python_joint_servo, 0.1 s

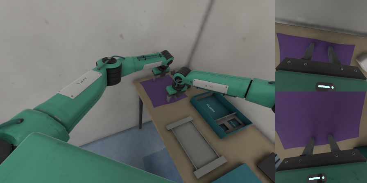R joints 85 20 -106 82 -95 68 -152, 644 -51 815, 7 4 -100, 60 -80 0, 44. L joints 79 3 -95 40 72 -75 78, 807 75 821, 20 15 -97, 60 -80 0, 44. Torso joints 616. Base. Head 17 48. Camera 132 23 1405, 64 20 -74, 29 -96 0
right.servo_j([1.486, 0.344, -1.843, 1.439, -1.662, 1.191, -2.652])
right.gripper.move(0.044)
left.servo_j([1.385, 0.054, -1.651, 0.707, 1.260, -1.309, 1.370])
left.gripper.move(0.044)
torso.move(0.616)
base.move(0.000, 0.000, 0.000)
head.move(0.299, 0.836)

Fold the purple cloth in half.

right.servo_j([1.474, 0.338, -1.848, 1.426, -1.668, 1.182, -2.656])
left.servo_j([1.374, 0.045, -1.650, 0.685, 1.256, -1.299, 1.360])
